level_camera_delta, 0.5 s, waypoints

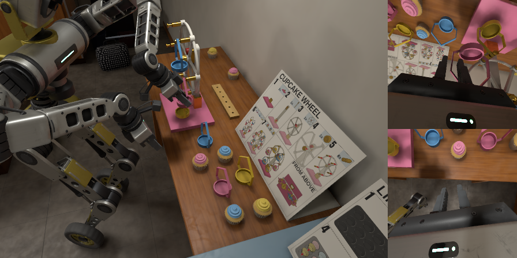R -124 612 566, 39 90 17, 50 -5 -86, 24. L -28 571 734, 57 81 16, -27 0 96, 24. Base. Camera 768, 0 70 72, 100 0 0

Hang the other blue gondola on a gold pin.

R500500500 L470460510 B500500500
